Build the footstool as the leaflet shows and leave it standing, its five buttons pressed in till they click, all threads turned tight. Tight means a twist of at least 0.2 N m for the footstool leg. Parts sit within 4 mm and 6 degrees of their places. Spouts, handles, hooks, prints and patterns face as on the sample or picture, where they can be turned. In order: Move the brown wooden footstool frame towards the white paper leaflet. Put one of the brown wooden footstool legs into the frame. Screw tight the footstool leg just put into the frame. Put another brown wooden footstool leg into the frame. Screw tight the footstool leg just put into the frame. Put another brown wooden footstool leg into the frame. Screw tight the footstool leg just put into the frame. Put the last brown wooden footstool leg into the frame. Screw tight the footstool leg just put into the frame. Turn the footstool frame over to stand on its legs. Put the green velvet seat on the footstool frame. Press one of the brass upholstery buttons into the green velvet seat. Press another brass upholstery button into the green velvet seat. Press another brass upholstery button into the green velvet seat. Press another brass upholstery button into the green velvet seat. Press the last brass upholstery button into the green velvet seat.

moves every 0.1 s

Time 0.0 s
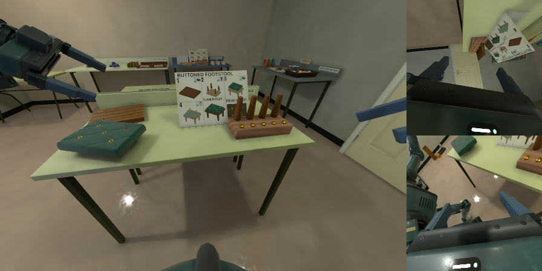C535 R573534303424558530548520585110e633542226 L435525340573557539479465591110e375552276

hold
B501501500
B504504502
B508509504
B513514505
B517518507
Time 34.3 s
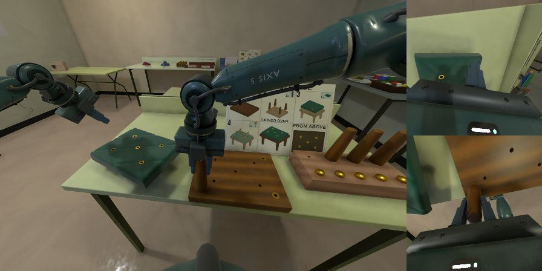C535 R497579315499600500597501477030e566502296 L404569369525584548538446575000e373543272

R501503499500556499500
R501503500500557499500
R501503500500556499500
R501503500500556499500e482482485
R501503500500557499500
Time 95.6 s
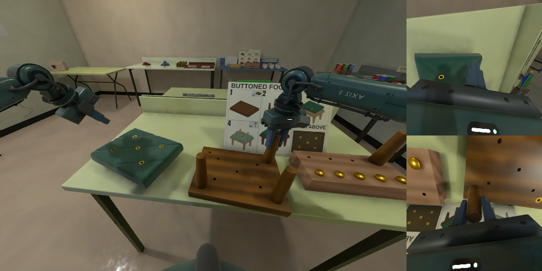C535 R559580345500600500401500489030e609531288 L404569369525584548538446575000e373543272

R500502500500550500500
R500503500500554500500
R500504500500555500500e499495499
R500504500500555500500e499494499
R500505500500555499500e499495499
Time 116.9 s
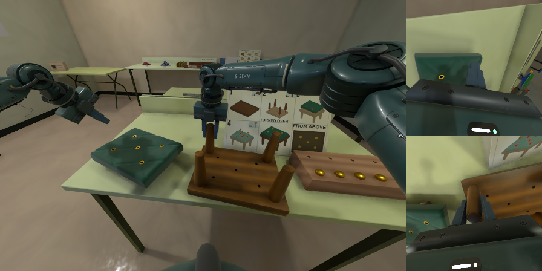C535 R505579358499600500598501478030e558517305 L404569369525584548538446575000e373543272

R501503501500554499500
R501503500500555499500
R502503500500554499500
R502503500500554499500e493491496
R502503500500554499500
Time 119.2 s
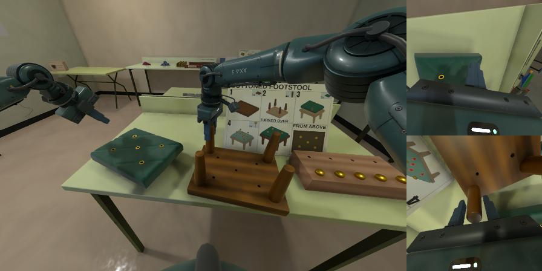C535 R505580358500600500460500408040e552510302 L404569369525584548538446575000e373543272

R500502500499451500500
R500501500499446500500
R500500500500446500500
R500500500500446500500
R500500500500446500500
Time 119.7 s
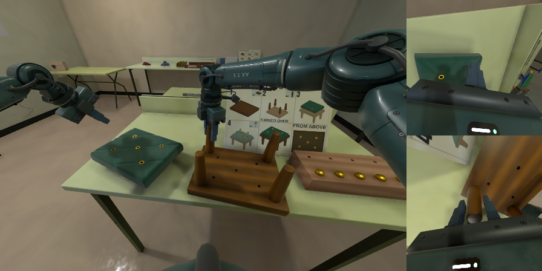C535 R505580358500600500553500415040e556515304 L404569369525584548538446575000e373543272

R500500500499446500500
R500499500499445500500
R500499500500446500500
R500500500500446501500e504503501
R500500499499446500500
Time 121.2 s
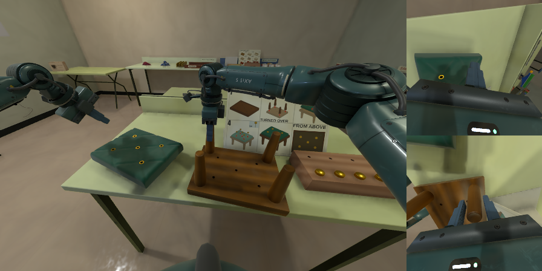C535 R505579358500600500515500599040e560524307 L404569369525584548538446575000e373543272

R500500500500500500500
hold
hold
R500500500
R500501500500514500500
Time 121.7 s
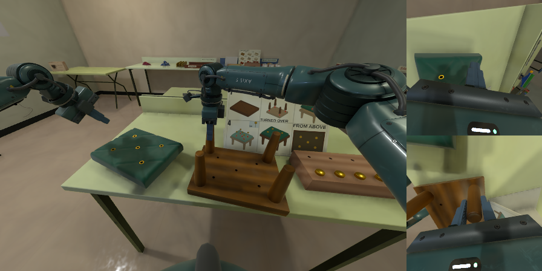C535 R505579358500600500517500599030e560524307 L404569369525584548538446575000e373543272

R500502500500535500500
R500502500500549500500e497493498
R500503500501554500500
R500503500501554499500
R500503500501554499500
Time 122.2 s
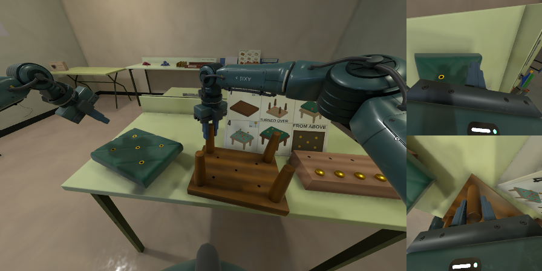C535 R505579358499600500582501557030e559521307 L404569369525584548538446575000e373543272

R500503500501555499500
R500503500501555499500
R500503500501554499500e495491497
R500503500500554499500
R500503500500554499500
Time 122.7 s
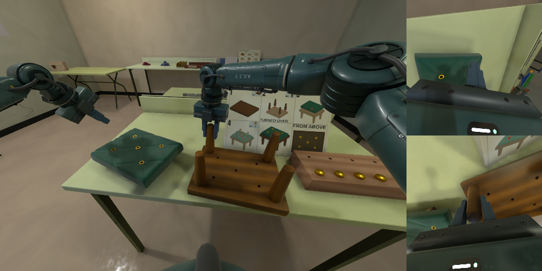C535 R505580358499600500589501454030e558517305 L404569369525584548538446575000e373543272

R500503500500554499500
R500503500500554499500
R500503500500555499500
R500503500500554499500
R500503500500554499500e491491495
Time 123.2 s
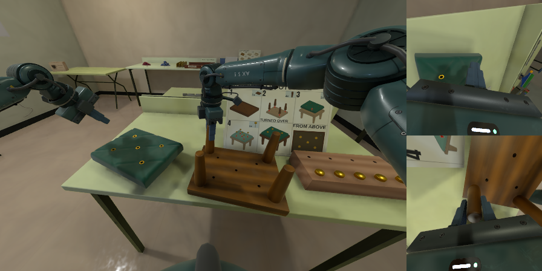C535 R505580358499600500511500401030e556514304 L404569369525584548538446575000e373543272

R500503500500554499500
R500503500500554499500
R501503500500541499500
R501503500500519499500
R501503500500505499500
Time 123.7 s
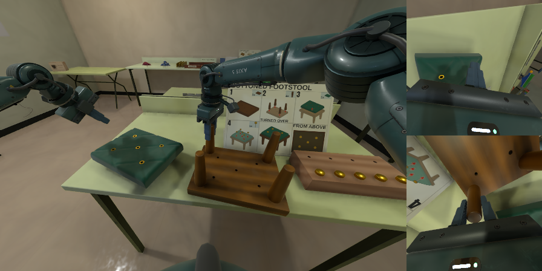C535 R505580358499600500448500414030e553510302 L404569369525584548538446575000e373543272

hold
R500500500500500500500
hold
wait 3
R500500500500500500510
hold
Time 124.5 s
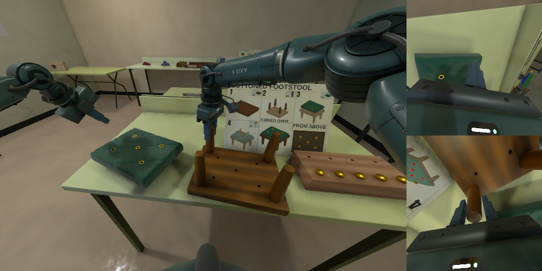C535 R505580358499600500447500415040e552510302 L404569369525584548538446575000e373543272

hold
hold
R500501500500489500500
R500502500500467499500
R501503500499450499500
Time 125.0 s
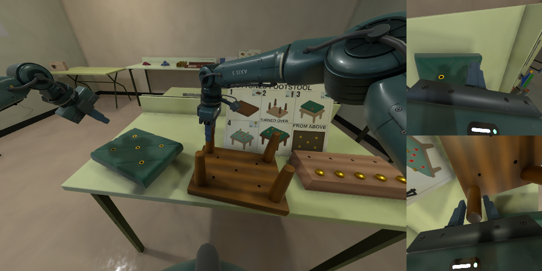C535 R505580358500600500476500403040e553511302 L404569369525584548538446575000e373543272

R500501500499444500500
R500500500500443501500
R500500500500442500500
R500500500500442500500
R500500500499442500500
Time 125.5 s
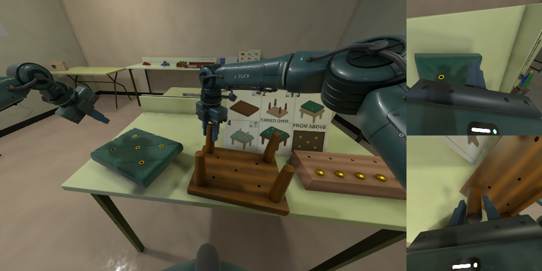C535 R505580358500600500564500423040e557516305 L404569369525584548538446575000e373543272

R500500500499443500500
R500500500500443500500
R500500500500443500500e503504502
R500500500499443500500
R499500500499442500500
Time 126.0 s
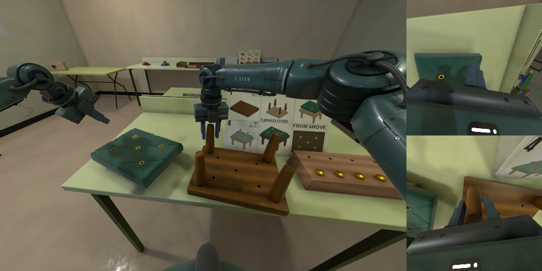C535 R505580358500600500599500516040e559520306 L404569369525584548538446575000e373543272

R500500500500443500500
R500500500500442501500
R500499500499442501500
R500500500499443500500
R500500500500443500500
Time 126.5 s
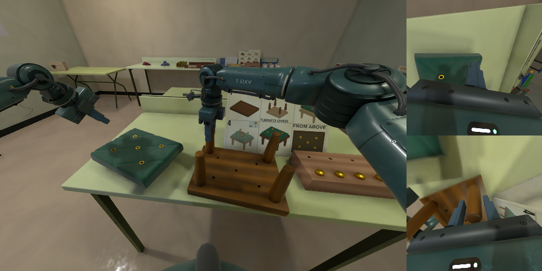C535 R505580358500600500527500596040e560524307 L404569369525584548538446575000e373543272

R500500500500443500500
R500500500499442500500e499503501
R500500500499443500500
R500499500500442500500
R500500500500442500500
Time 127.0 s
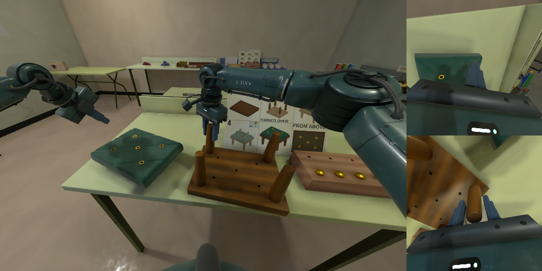C535 R505580358500600500438500579040e561526308 L404569369525584548538446575000e373543272

R500500500499442500500
R500500500499443500500
R500499500499442500500
R500500500500453500500
R500500500500475500500
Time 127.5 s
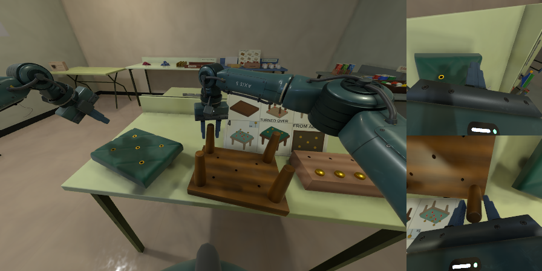C535 R505580358500600500401500487040e561529309 L404569369525584548538446575000e373543272

R500500500
hold
R500500500500500500460
R500500500
hold
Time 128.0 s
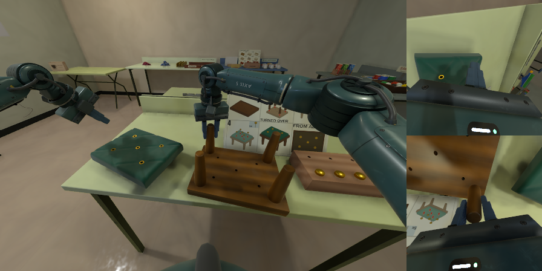C535 R505580358500600500401500484031e561529309 L404569369525584548538446575000e373543272

hold
R500500500500510500500
R500501500500530500500
R500502500500545500500e498494499
R500503500501551500500
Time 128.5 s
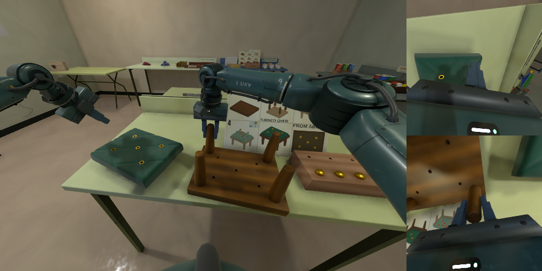C535 R505580358500600500402500521030e561528309 L404569369525584548538446575000e373543272

R500503500501552500500
R500504500501552500500
R500505500501552500500
R500506500501552500500
R500507500501552500500
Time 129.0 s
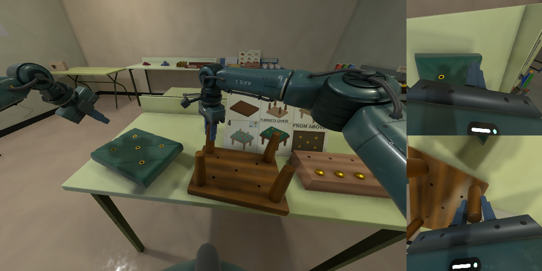C535 R505580358500600499469500595030e561526308 L404569369525584548538446575000e373543272

R500507500501552500500
R500508500501552500500e501495498
R500508500501552499500
R501508500501551499500
R501508500501552499500
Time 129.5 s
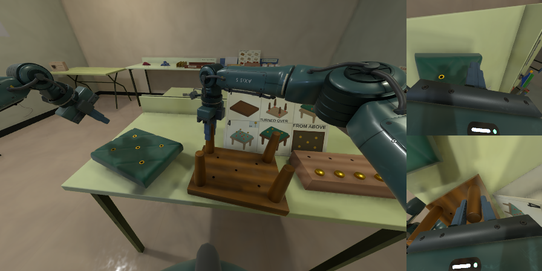C535 R505580358499600499558501582030e560523308 L404569369525584548538446575000e373543272

R501508500501552498500
R501508500501552498500
R500508500501552498500
R500508500500552498500e495493497
R501508499500546498500
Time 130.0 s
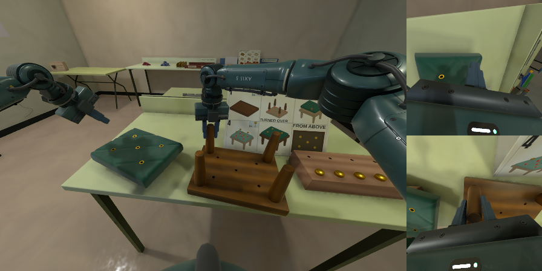C535 R505580359498600500600502501030e559520307 L404569369525584549538446575000e373543272

R501508499500534498500
R500508499500520498500
R500508499499510498500
R500508500499505499500
hold
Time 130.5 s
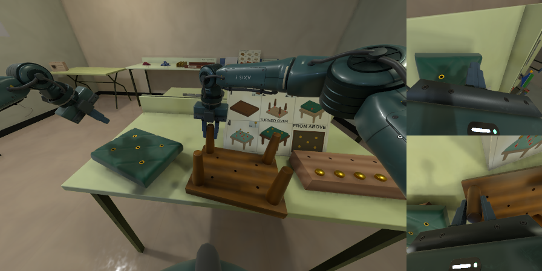C535 R505580358499600501597501477030e558518306 L404569369525584548538446575000e373543272

hold
hold
R504495498500502503500
R508482497501502508500
R510470497503501512500
R510466497504501514500
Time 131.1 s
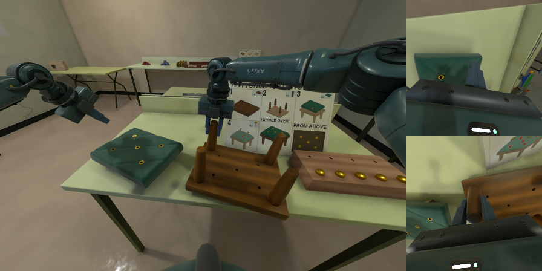C535 R508574357491600503597510476030e566515303 L404569369525584548538446575000e373543272

R509465497504501514500
R508465498504500515500
R507465497504500516500
R506466498504500517500
R506467498504501518500
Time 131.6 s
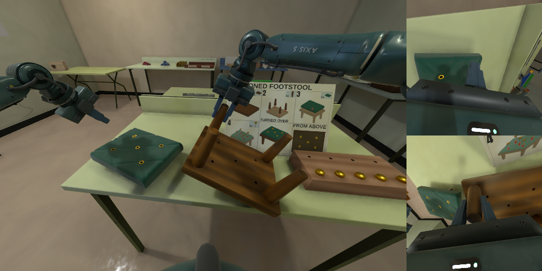C535 R512557356463592511590539478030e585513297 L404569369525584548538446575000e373543272

R506468498504501519500
R508469497505500520500
R511472496505500520500
R516475495505500520500
R519478493505500521500
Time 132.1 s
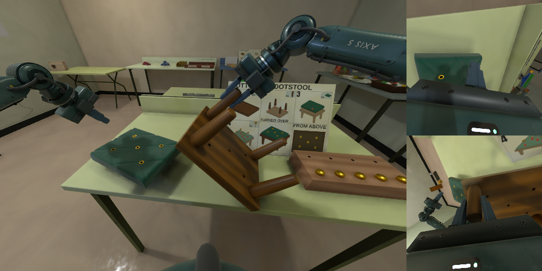C535 R516544355436575519573566483030e602519289 L404569369525584548538446575000e373543272

R526482491505498521500e535524478
R531486490504496521500e533526476
R537490490504495521500
R541493490503495522500
R543498491502494521500
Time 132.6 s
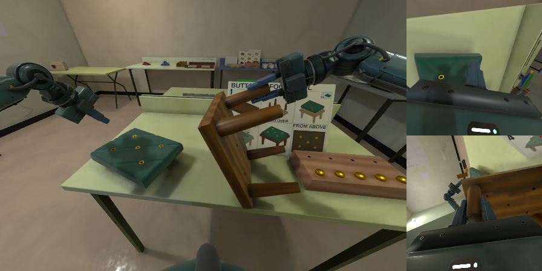C535 R535536350411541519541591495030e619534277 L404569369525584548538446575000e373543272

R542502493502494520500
R541505495502495519500
R539508496501496519500
R537510497500497518500
R535511497499498516500
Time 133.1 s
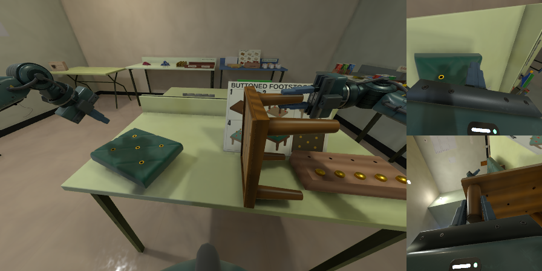C535 R554538347401510513511599503030e626548268 L404569369525584548538446575000e373543272

R532511496499499515500
R529511496499500514500
R525511496498500513500
R520510497498500511500
R511506499
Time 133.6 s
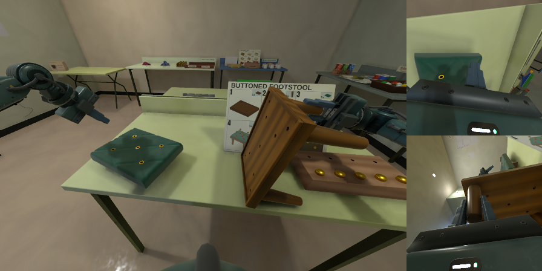C535 R571544345402483512484598506030e627554264 L404569369525584548538446575000e373543272

R503503500497499502500
R499501500
R499501500496499501500
hold
hold
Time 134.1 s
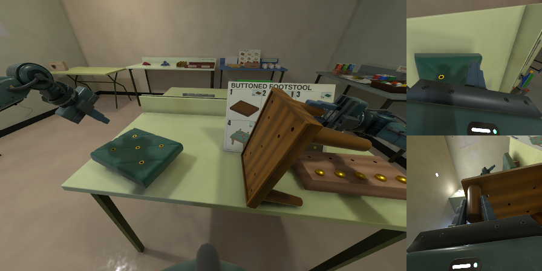C535 R573545345402482512482598506030e627555264 L404569369525584548538446575000e373543272

R499502500498499500525
hold
hold
hold
hold
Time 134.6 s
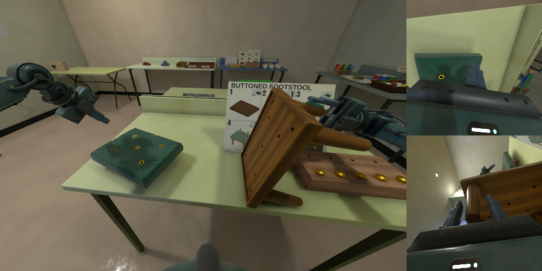C535 R572545345402482512482598504055e627555264 L404569369525584548538446575000e373543272

hold
R500499498500500500509
R500499492499500497500
R501500485499500494500
R501499473499501487500
R500497465498500480500
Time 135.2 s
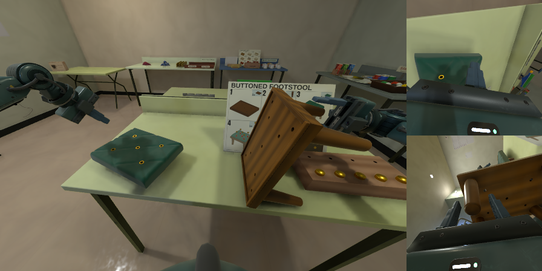C535 R572545341401488512488599503064e630552258 L404569369525584548538446575000e373543272

R496493469497500475500
R492490480496500472500
R488486489495499468500
R486483494495499465500e493479522
R486482497495500463500e489472530
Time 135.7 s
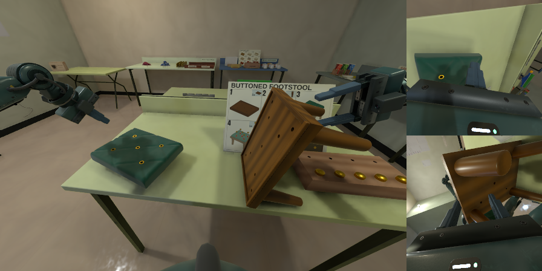C535 R568539329411544510543590496064e630544255 L404569369525584548538446575000e373543272

R488481497496501463500
R487482497496501464500
R484485498495501465500
R478489500495500465500
R474492501496500466500e460455534
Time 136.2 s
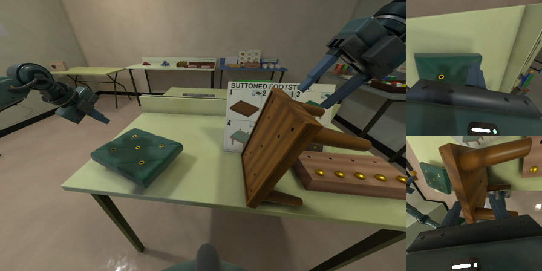C535 R559531327456590505589544489064e618525275 L404569369524584548538446575000e373543272

R477495502497500473500e465460521
R483497501498500483500e474470510
R492500501499500492500e487484503
hold
hold
